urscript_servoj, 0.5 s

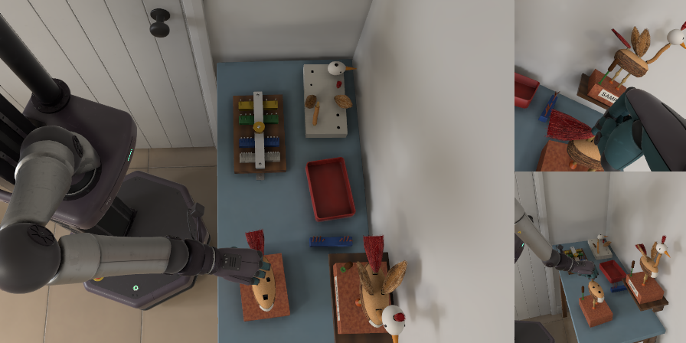R joints 53 47 35 127 -32 -34 -12, 519 -43 1007, 34 15 -93, 92 16 36, 0, tips 21 44 80, 17 47 124, 6 44 74, -10 40 66, -22 39 60. Torso joints 815. Base. Camera 569 -197 2178, -10 29 -95, 95 32 0
servoj([0.9169, 0.8278, 0.6154, 2.2089, -0.5552, -0.5916, -0.2122])
rq_move(255)
set_thumb([0.021, 0.044, 0.080])
set_index([0.017, 0.047, 0.124])
set_middle([0.006, 0.044, 0.074])
set_ring([-0.010, 0.040, 0.066])
set_little([-0.022, 0.039, 0.060])
set_torso([0.815])
set_base([0.000, 0.000, 0.0000])

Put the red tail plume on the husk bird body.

servoj([0.8928, 0.8719, 0.5866, 2.1986, -0.5471, -0.6210, -0.2408])
set_thumb([0.022, 0.044, 0.080])
set_index([0.017, 0.049, 0.125])
set_middle([0.006, 0.043, 0.074])
